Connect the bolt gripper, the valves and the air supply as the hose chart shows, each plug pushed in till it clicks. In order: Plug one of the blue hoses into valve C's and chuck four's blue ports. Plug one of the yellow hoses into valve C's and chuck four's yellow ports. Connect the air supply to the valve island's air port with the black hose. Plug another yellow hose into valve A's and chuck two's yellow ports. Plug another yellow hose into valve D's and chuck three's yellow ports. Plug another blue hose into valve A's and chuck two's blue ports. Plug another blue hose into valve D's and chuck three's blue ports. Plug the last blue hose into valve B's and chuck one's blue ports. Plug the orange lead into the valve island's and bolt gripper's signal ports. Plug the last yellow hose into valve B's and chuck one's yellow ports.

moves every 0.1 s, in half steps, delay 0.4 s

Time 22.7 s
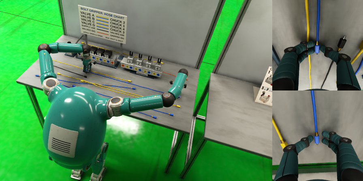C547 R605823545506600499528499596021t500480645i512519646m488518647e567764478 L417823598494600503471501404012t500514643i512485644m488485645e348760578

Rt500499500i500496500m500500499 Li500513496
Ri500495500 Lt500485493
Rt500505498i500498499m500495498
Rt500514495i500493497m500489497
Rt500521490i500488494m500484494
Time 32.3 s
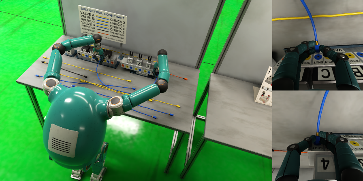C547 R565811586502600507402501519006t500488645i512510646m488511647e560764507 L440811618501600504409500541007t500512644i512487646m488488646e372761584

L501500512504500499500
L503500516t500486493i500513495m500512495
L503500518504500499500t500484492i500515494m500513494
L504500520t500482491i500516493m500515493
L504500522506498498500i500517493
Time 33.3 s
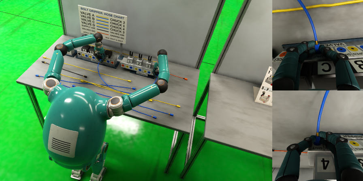C547 R565811586502600507402501519006t500488645i512510646m488511647e560764508 L442811623501600506410499543007t500511644i512486646m488488646e376762584

L503498518494506502500
L503500516501510498500
L502500514509510495500
L502500514510500497500
L504500513506492498500
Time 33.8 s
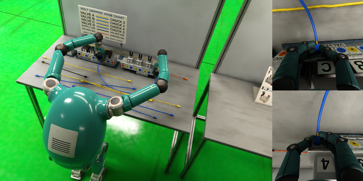C547 R565811586502600507402501520006t500488645i512510646m488511647e559764508 L442811623501600503409499542007t500511644i512486646m488488646e377762584

L502500508502492499500
L501500502500494500500
L499498498498496501500
R499500496 L499498496496498499500
L499498496
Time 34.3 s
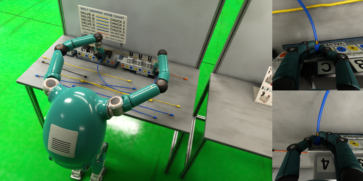C547 R565811586502600507402501520006t500488645i512510646m488511647e560764508 L442811623501600505410499544007t500511644i512486646m488488646e376762584

Lt500485493i500513495m500513495
Lt500483492i500515494m500514494
Lt500482491i500516493m500515493
hold
hold
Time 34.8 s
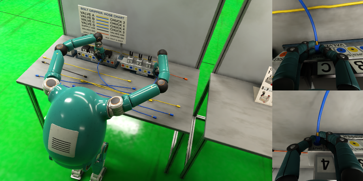C547 R565811586502600506402501520006t500488645i512510646m488511647e560764507 L442811622502600503409500542007t500511644i512487646m488488646e376763584

R499500498t500517492i500488495m500485493 Lt500484492i500514494m500514494
R500500500t500507496i500496498m500494496 L499498498t500494497i500506497m500505497
R500498500t500496500i500505500m500504499 Lt500505501i500497500m500496500
R499494498501502502500t500492501i500508501m500507500 L499492496t500509501i500494500m500493500
R498486494501506502500t500492501i500509501m500507500 L495478489500496500500t500509501i500494500m500493500e495484497
R497478488498510501500t500494501i500506501 L486462481500490500500t500506501i500496500m500495501e484476494
R491470484498520501500t500498500i500502500m500502500 L466454477500480500500t500502500e464470492
R486464479500528500500 L443454477498470501500m500500501
R478462475500534500500 L420460484498464501500t500499500
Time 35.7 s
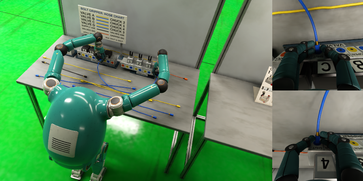C547 R565810585501600506402500521016t500483645i512516646m488516646e559764508 L442810622501600503409500542017t500517645i512483646m488484646e376762584

R472464475499534502500 L408468491498464501500
R462468478499534502500e500478485 L400478500498464501500m500500499
R457472481499534502500 L399484504498464499500
R452476487499534502500 L398488509498464499500e423496472
R449482490499534502500 L398492513498464501500e431494470
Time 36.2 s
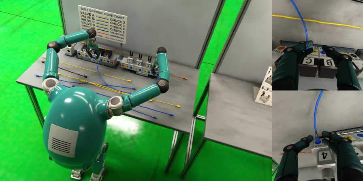C547 R561801579502600505411499545022t500480645i512519646m488519646e560760503 L425798616500600503401500516022t500520645i512481646m488481647e360755580

R448486494499534502500 L398494515498464501500
R446488495497536503500 L398496515498464501500
R445490497499536502500 L398498515498464501500
R446494499498534501500 L399500517498464501500
R446498501498534501500 L399500519500464500500
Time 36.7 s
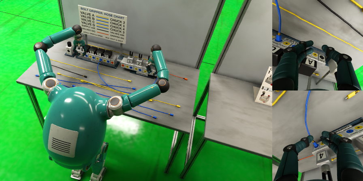C547 R549795576502600504427499569022t500480645i512519646m488519646e560756501 L400795618500600502401501485022t500520645i512481646m488481646e343754574

R447500503499534502500 L397502520500464500500
R445500504499534502500 L397506520498464501500e464500471
R445502504499534502500 L400506521498466501500
R445506506499534502500 L400506521500466500500
R448510507499536502500 L398510521501464502500
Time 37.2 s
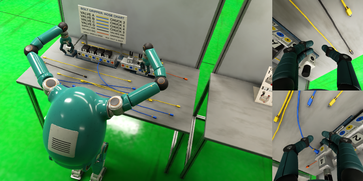C547 R535793575502600503453499588022t500480645i512519646m488519646e558755505 L373794622500600502412501453022t500520645i512481646m488481646e329756566

R448512507499536502500 L400512523501464502500
R450516506500534500500e485492521 L402516522500464500500
R452522506500534500500e487494518 L400520523500464500500
R454528507499534502500e487500520 L402524522500464500500
R464534506499536502500 L416530520498464501500
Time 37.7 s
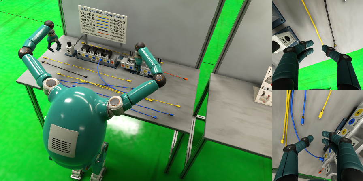C547 R519795576501600501487499599022t500480645i512519646m488519646e554754512 L343797628500600500434500425022t500520645i512481646m488481646e320758559

R476534505499534502500 L432532518501466502500
R488528503501526502500 L455534511501472502500
R496520501501518502500 L476530505501480502500
R499510498500510500500 L490518503
R500504500 L498506501500498500500
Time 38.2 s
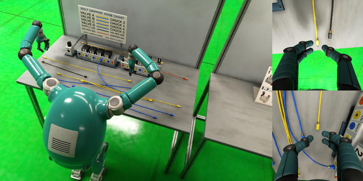C547 R508802577500600501516499599022t500480645i512519646m488519646e551753516 L321803633501600499460500408022t500520645i512481646m488481646e320760560

hold
hold
hold
R497520503499500496500 L509516502501500504500
R493542504498500492500 L516536499504500507500
R492556507495500491500 L520548498505500509500
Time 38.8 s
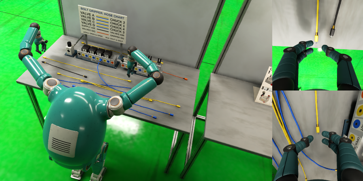C547 R507806578500600501528500596022t500480645i512519646m488519646e551755517 L316808634500600499471499404022t500520645i512481646m488481646e320762560

R492556507495500491500 L516548499503500510500
R495550504 L511544501e497504497
R498542501 L504536501e499498496
R500528500 L500522500e499500496
R500518500 L499514498
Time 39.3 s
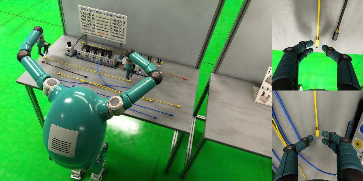C547 R506816579506600498528500596022t500480645i512519646m488519646e549758521 L319817634494600502471500404022t500520645i512481646m488481646e317764558

R500508500
L500502500
hold
hold
Rt500504500i500496500m500496500 Lt500495500i500504500m500504500
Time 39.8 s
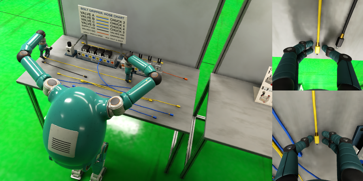C547 R506823579506600498527500596022t500480645i512519646m488519646e550761522 L320823634493600502471500404022t500520645i512481646m488481646e317764558

hold
Rt500504500i500496500m500495500 Lt500495500i500504500m500504500
Rt500504500i500496500m500495500 Lt500495500i500504500m500504500
Rt500504500i500496500m500495500 Lt500495500i500504500m500504500
Rt500504500i500496500m500495500 Lt500495500i500504500m500504500
Rt500499500i500496500m500501500 Lt500501500i500504500m500499500
Ri500496501m500501500 Lt500499499i500499500m500501499
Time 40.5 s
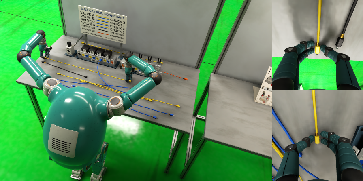C547 R506823579506600498527500596015t500483645i512516646m488516646e550761522 L320823634493600502471500404014t500515645i512484646m488484646e317764558

Rt500501499i500501500m500498499 Lt500491496i500505498m500507497
Rt500510496i500496498m500492497 Lt500483492i500510496m500513495
Rt500518493i500490495m500486495 Lt500478489i500515493m500517493
Rt500522490i500485493m500483493 Lt500480490
Rt500520490
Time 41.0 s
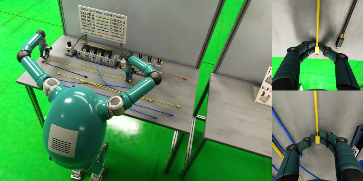C547 R506823579506600498527500596011t500484646i512511647m488514647e550761522 L320823634493600502471500404010t500513646i512488646m488485647e317764558

hold
R500502500
hold
hold
hold
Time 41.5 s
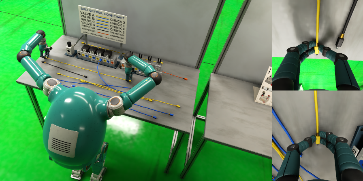C547 R506823579506600498527500596006t500489644i512510646m488512647e550761522 L320823634493600502471500404006t500510645i512488646m488486646e317764558

hold
hold
hold
hold
L501502502
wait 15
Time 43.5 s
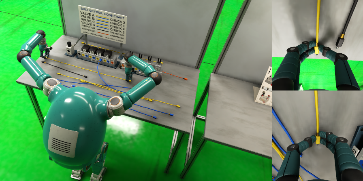C547 R506823579506600498527500596006t500489644i512510646m488512647e550761522 L320823634493600502471500404006t500510645i512488646m488486646e317764558

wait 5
R500488500499498498500e496490501 L500480500502504499500
R500472500498492499500e494480500 L502454499501510498500
R501454502496480499500 L506430498503518495500
R502444501493472498500 L513418496502526493500
R504436501493468496500 L527408494504532493500
R506434500493466496500 L543408492504534493500
R510432499493466496500 L563418486504532493500
R515434500493468496500 L578432483502532493500
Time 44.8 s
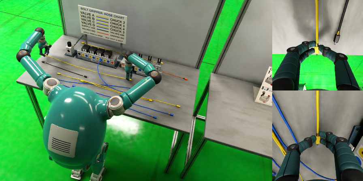C547 R506818579507600497520502598006t500489644i512510646m488512647e549758522 L321814634495600504464502407006t500510645i512488646m488486646e317762557

R521436500493468496500e485466498 L589446482502532493500
R527440498491468496500e485456490 L594458481504532493500
R535444498491468496500e487456485 L600470479504532491500
R543450498493468496500e495468483 L602478479504532491500
R553462497493466496500e503482482 L605486480502532491500
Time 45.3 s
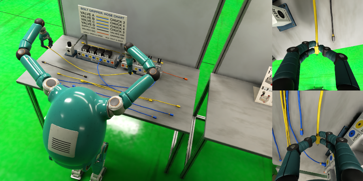C547 R508800579513599493491508599006t500489644i512510646m488512647e545752523 L334792631504600507438508422006t500510644i512488646m488486646e319758557

R562474497493466496500e507486481 L606492479502534491500
R566484497493468496500e508488479 L606498479504534491500
R566494497493468496500e511496480 L604502478504532491500e522494519
R564506498493466496500e516506483 L602508479504532491500e527496521
R566516499493468496500 L603510480504532491500e530498523
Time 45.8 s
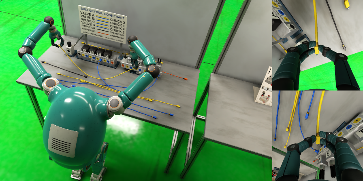C547 R519786578519598490462517591006t500489644i512510646m488512647e543743520 L361784626513599508419516444006t500510644i512488646m488486646e322755560

R563526500493468496500 L603518482504532493500
R559534502493468496500 L603522482504532493500
R552542501493466496500 L601528483502532491500
R547548503493466496500 L597534484504532491500
R539554505493468496500 L594546487504532491500e541514528
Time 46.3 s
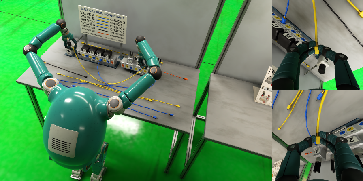C547 R538786578526596490435525572006t500489644i512510646m488512647e548744514 L393785620524597506406525475006t500510644i512488646m488486646e331755567

R531558508493468496500 L587554491504532491500
R523558508493468496500 L572562496504532491500
R515554508493468496500 L554566501504532493500
R508542506495472497500 L535560504504528493500
R504532505495476497500e503506497 L518548505504524493500
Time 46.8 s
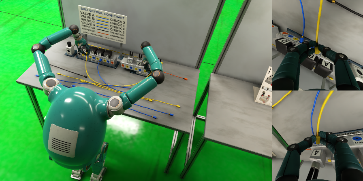C547 R550797579532594491419532550006t500489644i512511646m488512647e552749512 L417794617531595501405531501006t500510644i512488646m488486646e340758574

R501520504498484499500 L506532505503514495500
R501510502499492498500 L501518504501508498500
L501506502
R500502500
hold
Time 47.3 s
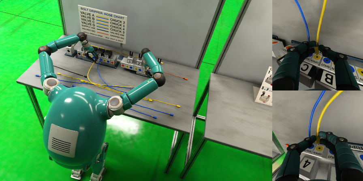C547 R554810581537593495410537524006t500489644i512511646m488512647e554754512 L430809617537593495411537528006t500510644i512488646m488486646e347766579

R500500500
hold
hold
R502498508496498501500 L502500508496500501500
R504498513494496502500 L504500515494502502500
R503500518496496501500 L506500519
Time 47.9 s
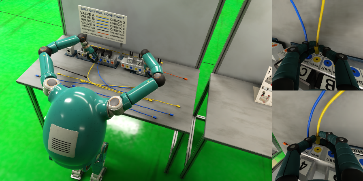C547 R554811582538593496410538521006t500489644i512511646m488512647e554754512 L431812617538592494413538531006t500510644i512488646m488486646e347767579

R505500517 L505500517
R504498513 L504500513
R503498512 L505500511
R503500512 L503500512
R504502513502500499500 L504500513502500499500
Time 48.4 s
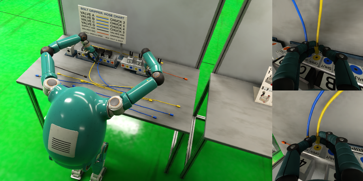C547 R555811584537593494409537518006t500489644i512511646m488512647e552754515 L431812620537592491413538531006t500510644i512488646m488486646e350768581

R504502515504500499500 L504500515504500499500e509496504
R505502517 L506502519e511494503
R506502519504498499500 L506502521504500499500
R506502521 L507502523
R506502521504500499500 L505500524504498499500
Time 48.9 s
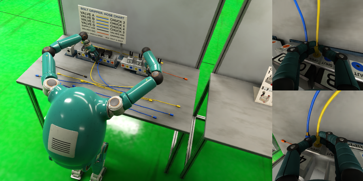C547 R556811587537593494409537518006t500489644i512511646m488512647e551755517 L432812623537592491413538532005t500510644i512489645m488486646e353768582

R505504517504500499500
R502500508502500499500 L503500510
R501500502498500501500 L501500504498498501500
R499500498496500501500 L500500500496498501500
R499500496497500503500 L499500498496498501500
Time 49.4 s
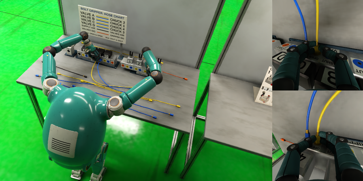C547 R556811588538593495409538519006t500489644i512511646m488512647e550755518 L433812624537593492413537533005t500510644i512489645m488486646e355768582

hold
L499500498
hold
hold
hold
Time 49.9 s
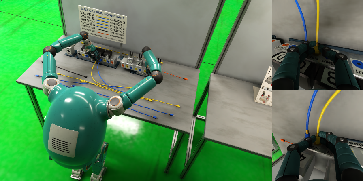C547 R556811588536593494409537518005t500489644i512511646m488512647e551755518 L432811624536593490413538531005t500510644i512489645m488486646e354768582

R499500498t500516492i500487494m500485493 L500500500t500484492i500511496m500515494
R500500500t500506496i500495497m500493496 Lt500494496i500504498m500507497
R498498501t500495500i500505500m500503499 L499498502t500506500i500495501m500499499
R498494499t500491501i500508500m500506500 L498496501t500510501i500492501m500495500
R493484496500504500500t500491502i500509501m500507500 L495490497500496500500t500510501i500491501
R489476491502510499500t500494502i500506501 L492484494498492501500i500494501m500496500
R482470482504520501500t500498500i500502500m500502500 L489478491497484503500t500502500i500498500m500499500
R479464477506530505500 L488474487498476507500
